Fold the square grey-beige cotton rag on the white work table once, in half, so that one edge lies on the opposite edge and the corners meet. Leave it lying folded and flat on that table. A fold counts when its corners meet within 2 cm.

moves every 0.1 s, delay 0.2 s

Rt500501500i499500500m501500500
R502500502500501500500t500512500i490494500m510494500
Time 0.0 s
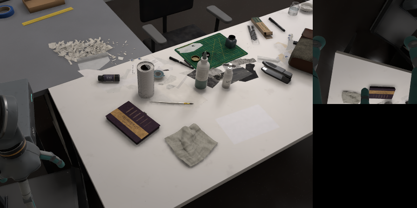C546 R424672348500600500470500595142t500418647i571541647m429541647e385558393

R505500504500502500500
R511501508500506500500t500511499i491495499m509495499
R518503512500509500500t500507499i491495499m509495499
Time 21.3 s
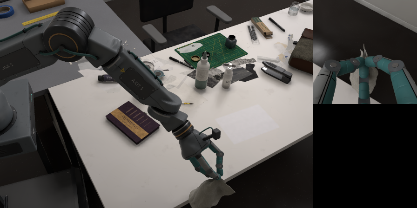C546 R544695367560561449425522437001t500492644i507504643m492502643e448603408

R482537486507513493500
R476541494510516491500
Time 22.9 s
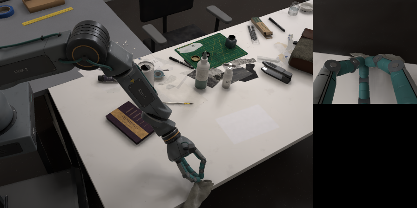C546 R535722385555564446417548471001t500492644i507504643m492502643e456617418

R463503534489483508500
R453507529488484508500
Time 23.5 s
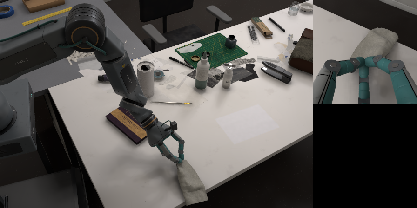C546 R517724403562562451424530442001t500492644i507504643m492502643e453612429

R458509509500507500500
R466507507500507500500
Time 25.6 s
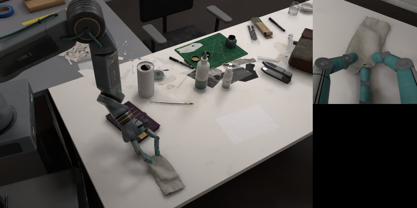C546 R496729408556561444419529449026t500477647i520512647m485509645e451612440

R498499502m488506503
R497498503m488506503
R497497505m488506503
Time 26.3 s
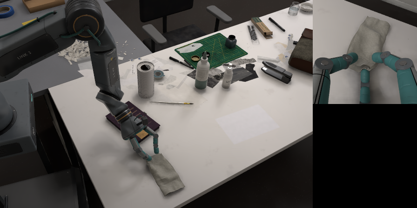C546 R495727409556561444419528449031t500477647i520512647m479513647e450611442

R484469521m506497499
R482464521m508496498
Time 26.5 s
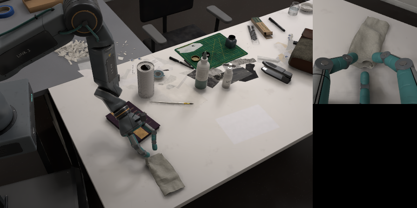C546 R493724412556561444419528449036t500477647i520512647m472516649e449609444

R482462519
R485464516m504498499
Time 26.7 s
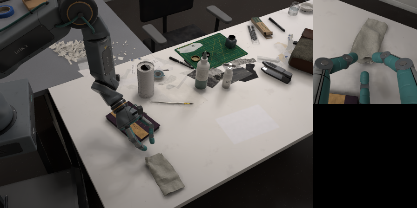C546 R490719416556561444419529449034t500477647i520512647m474515648e446604447

R488470511
R492480507
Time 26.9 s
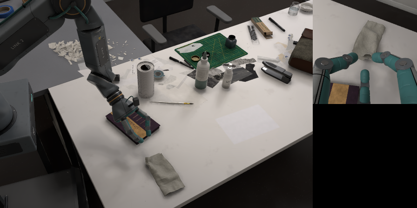C546 R487713419556561444419529449031t500477647i520512647m479512647e441598449

R496489503
hold
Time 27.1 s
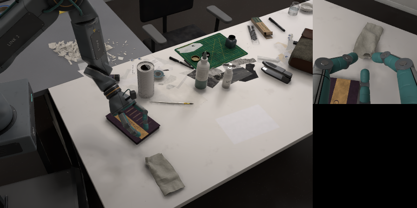C546 R485708421556561444419529449030t500477647i520512647m480512647e437593450

hold
hold
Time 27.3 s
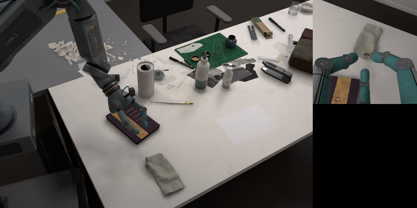C546 R485706422556561444419529449030t500477647i520512647m480512647e435591450

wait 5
R504501495502500501500
R508502490504500503500
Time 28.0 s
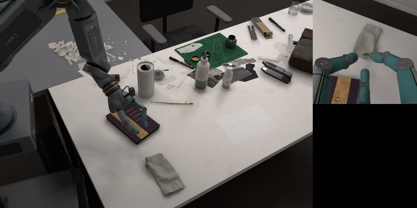C546 R485706422556561444419529449030t500477647i520512647m480512647e435591450

R516505482506500505500
R523509475507500506500
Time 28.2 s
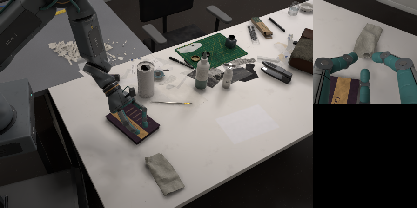C546 R485706422556561445419528449030t500477647i520512647m480512647e435591450

R528515469508499506500
R529520467508499506500
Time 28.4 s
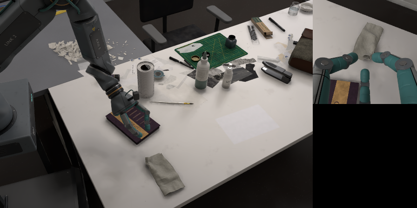C546 R488708418554566447418528451030t500477647i520512647m480512647e436590446

R525524470507499506500
R519526476507500506500
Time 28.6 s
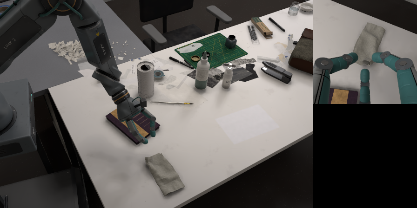C546 R493711413551570450417527452030t500477647i520512647m480512647e438591440

R510524484505500505500
R502522491
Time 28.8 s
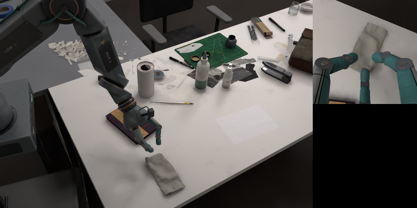C546 R496714409549573453416526452030t500477647i520512647m480512647e442593434

R496518496
R493515498
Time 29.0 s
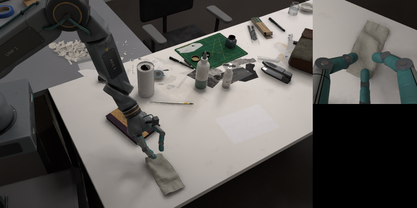C546 R499718406547576455415525453030t500477647i520512647m480512647e444596430

R490512499
R488509499
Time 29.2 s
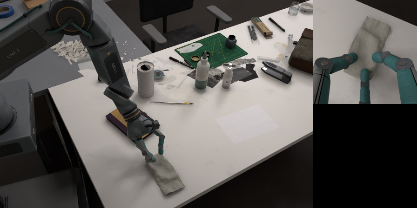C546 R498723405546577456415524453030t500477647i520512647m480512647e446599430

R488507499
R489505499
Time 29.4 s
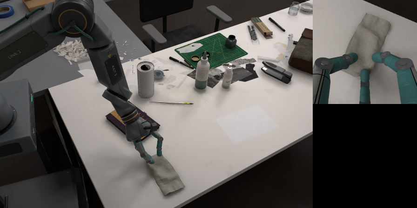C546 R497725405546577456415524453030t500477647i520512647m480512647e447600430

R492504499
R494502499
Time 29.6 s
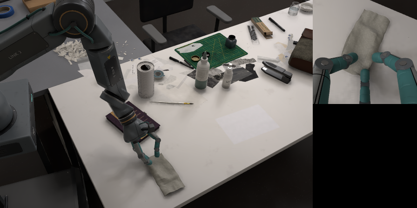C546 R495726405546577456415524453030t500477647i520512647m480512647e447601430

R497501499
hold
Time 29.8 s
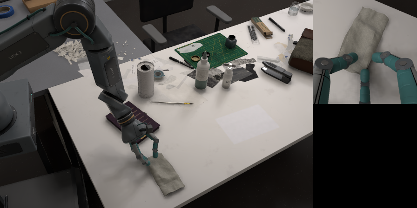C546 R494727405546577456415524453030t500477647i520512647m480512647e448601430

hold
hold
